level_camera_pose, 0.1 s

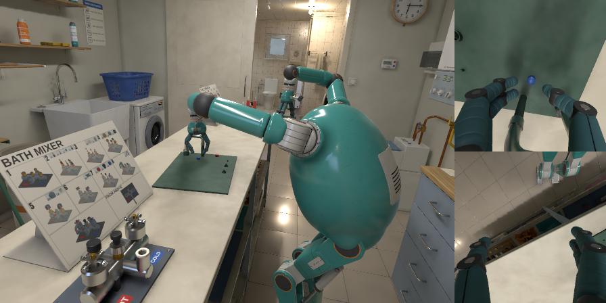R 320 300 1439, 1 100 1, -65 1 -76, 126, tips 0 -75 146, 12 74 147, -12 74 147. L -122 449 1298, 7 100 0, -100 7 3, 39, tips 0 29 145, 12 -28 146, -12 -27 147. Base. Camera 501, 1 33 95, 100 -5 0
R580575610501600501435501424126t500500500i500500500m500500500 L470612575507600500400507503039t500500500i500500500m500500500 B500500500

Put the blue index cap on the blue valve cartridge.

L469615574507600500400507503031t500497500i500504500m500504500
